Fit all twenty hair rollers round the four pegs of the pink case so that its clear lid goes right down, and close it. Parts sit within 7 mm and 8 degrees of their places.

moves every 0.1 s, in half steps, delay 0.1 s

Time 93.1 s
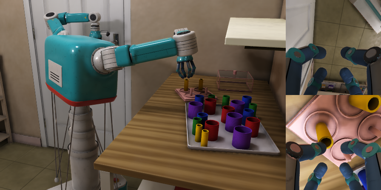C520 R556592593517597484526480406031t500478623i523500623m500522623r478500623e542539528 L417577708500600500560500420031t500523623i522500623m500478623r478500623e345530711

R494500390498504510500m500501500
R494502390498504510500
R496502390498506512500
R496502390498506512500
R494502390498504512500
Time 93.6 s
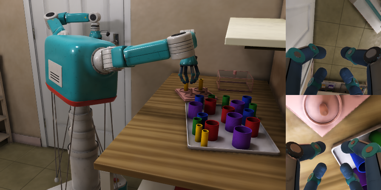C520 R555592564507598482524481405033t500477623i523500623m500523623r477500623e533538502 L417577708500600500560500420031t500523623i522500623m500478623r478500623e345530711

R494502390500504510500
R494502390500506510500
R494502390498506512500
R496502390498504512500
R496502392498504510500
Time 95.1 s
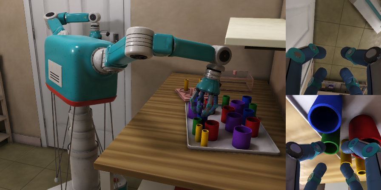C520 R553595474475595480516484403033t500477623i523500623m500523623r477500623e496531471 L417577708500600500560500420031t500523623i522500623m500478623r478500623e345530711

R497502412498504510500
R499500434498502508500
R499500458498502506500
R498498480
R498498494
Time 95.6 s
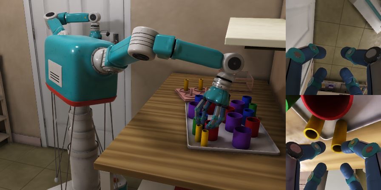C520 R553596453466592480514484402033t500477623i523500623m500523623r477500623e500532473 L417577708500600500560500420031t500523623i522500623m500478623r478500623e345530711

R500498498
hold
R500504500t500505500i495500500m500496500r505500500
R500536500m500495500r506500500
R502566500t500506500i494500500m500495500
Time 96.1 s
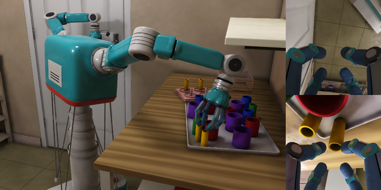C520 R553596452466592480514484402031t500478623i522500623m500523623r478500624e500532473 L417577708500600500560500420031t500523623i522500623m500478623r478500623e345530711

R502562500t500501499i498500499m500499499r502500499
R500540500t500505498i493500497m500494498r507500497
R498516500t500508497i489500495m500489496r512500495
R498500500t500509496i487500494m500487494r514500493
R500484500m500489495
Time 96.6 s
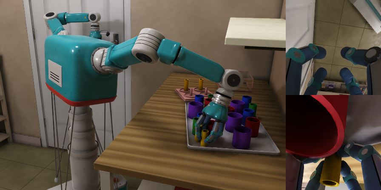C520 R553609452466592480514484402018t500484622i516500622m500516622r483500623e504534474 L417577708500600500560500420031t500523623i522500623m500478623r478500623e345530711

R500468500m500490495r513500494e488502494
R498444500r512500495
R498428502
R502432514
R507446532
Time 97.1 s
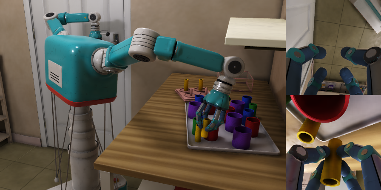C520 R553596453466592480514484402017t500485622i515500622m500515622r484500622e500533473 L417577708500600500560500420031t500523623i522500623m500478623r478500623e345531711

R513464560502500498500
R519480584
R522492598
R524498604502500498500
R524498606
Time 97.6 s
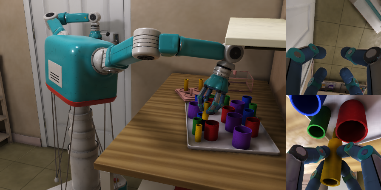C520 R557590470467592480514484402017t500485622i515500622m500515622r484500622e502533474 L417577708500600500560500420031t500523623i522500623m500478623r478500623e345531711

R524496604502500498500
R524498604502500498500
R524498604502500498500
R524498604502500498500
R524496604502500496500
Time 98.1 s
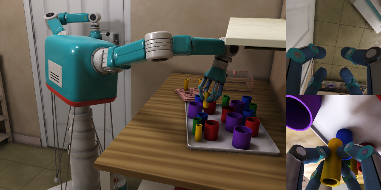C520 R563590499469593482514486402017t500485622i515500622m500515622r484500622e512535479 L417577708500600500560500420031t500523623i522500623m500478623r478500623e345531711

R524498606
R522498604502500498500e553508549
R524498604502500498500e551504555
R524496604502500496500
R524498604
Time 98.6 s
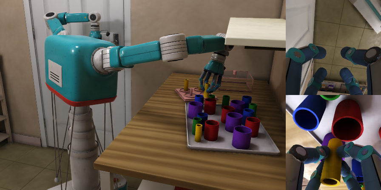C520 R570590531472595483513487402017t500485622i515500622m500515622r484500622e526538492 L417577708500600500560500420031t500523623i522500623m500478623r478500623e345530711

R524496604502500498500
R524496604502500496500
R522498604
R522498604502500498500
R524500602502500498500
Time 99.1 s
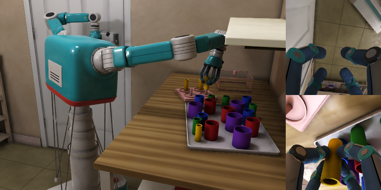C520 R576590559474595485513488402017t500485622i515500622m500515622r484500622e538541512 L417577708500600500560500420031t500523623i522500623m500478623r478500623e345530711

R522506596502500496500
R517512584502500496500
R513512560502500496500
R509510536
R504504516
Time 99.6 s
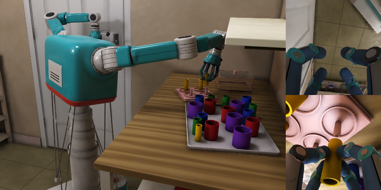C520 R580592580476596486513489401017t500485622i515500622m500515622r484500622e544545534 L417577708500600500560500420031t500523623i522500623m500478623r478500623e345530711

R500500504
hold
hold
hold
R500502494500500502500
R502506490498500504500
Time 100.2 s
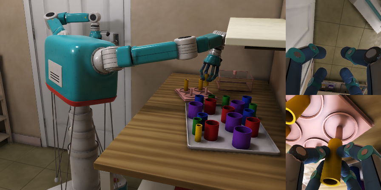C520 R581593583476596486513489401017t500485622i515500622m500515622r484500622e544545536 L417577708500600500560500420031t500523623i522500623m500478623r478500623e345530711

R502510492498500504500
R502516498
R500530500i489499495m501491496r512499494
R500544500
R500542500
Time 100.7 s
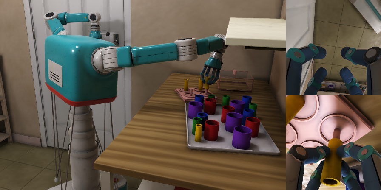C520 R581598581474595485513488402017t500485622i515500622m500515622r484500622e544548537 L417577708500600500560500420031t500523623i522500623m500478623r478500623e345530711

R500532500i489499495m501491496r512499495
R500516500i489499495m501491496r512499495
Ri489499495m501490495r512499494
Ri489499495m501490496r512499494
Ri489499495m501490496r513499494
